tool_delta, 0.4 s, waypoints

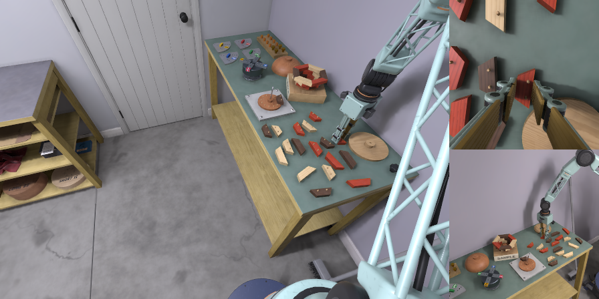R 552 765 682, 0 100 -1, 87 0 50, 29. Base. Camera 795, 0 78 62, 100 0 0

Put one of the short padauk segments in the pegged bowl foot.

R500500489500500500491 B500500500
